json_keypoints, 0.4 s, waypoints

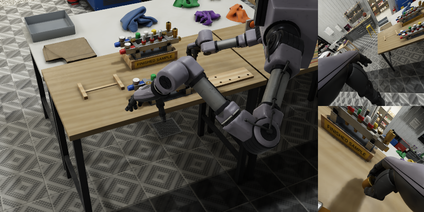R 361 -590 67, 0 -1 -100, 51 -86 1, 24, tips 15 27 124, 22 67 125, 5 66 125, -11 40 60, -27 38 54. L 480 400 458, 0 0 -100, -82 57 0, 96, tips 15 12 123, 26 -105 124, 5 -106 125, -16 -106 122, -40 -102 103. Base. Camera 334 1490 1335, 8 -79 -61, -99 -10 -1
{"right": {"points": [361.0, -589.2, 187.4, 350.1, -571.3, 67.1, 372.9, -609.4, 67.6], "thumb": [15.0, 27.1, 124.2], "index": [22.3, 66.9, 125.0], "middle": [5.0, 66.2, 124.9], "ring": [-11.4, 40.0, 59.7], "little": [-27.2, 37.8, 54.3]}, "left": {"points": [480.2, 400.3, 578.0, 432.4, 433.1, 458.0, 527.5, 366.6, 458.0], "thumb": [15.0, 12.0, 123.1], "index": [25.9, -105.4, 124.4], "middle": [5.0, -106.2, 125.3], "ring": [-16.1, -106.3, 121.7], "little": [-39.7, -102.0, 103.2]}, "base": [0.0, 0.0, 0.000]}

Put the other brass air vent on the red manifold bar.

{"right": {"points": [355.0, -522.1, 258.9, 347.3, -510.5, 138.8, 364.4, -534.6, 139.0], "thumb": [17.3, 48.0, 117.9], "index": [21.3, 56.3, 122.1], "middle": [5.0, 55.7, 121.0], "ring": [-11.4, 41.0, 57.2], "little": [-27.3, 39.1, 51.8]}, "left": {"points": [480.3, 400.2, 578.1, 432.6, 433.1, 458.0, 527.6, 366.6, 458.1], "thumb": [15.0, 11.9, 123.1]}}
